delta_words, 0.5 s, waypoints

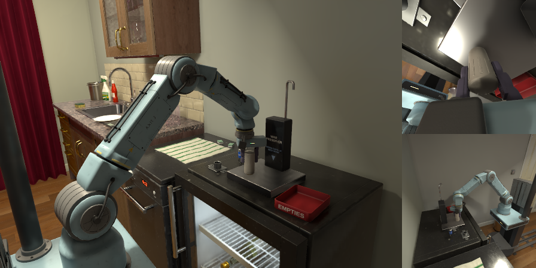R 147 386 963, 0 100 0, 100 0 -1, 37. Base. Camera 474, -1 28 96, 100 4 0

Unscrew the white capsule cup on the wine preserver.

R right 11 down 1 near 17 ccw 64 tipright 1 close 9 B500500500
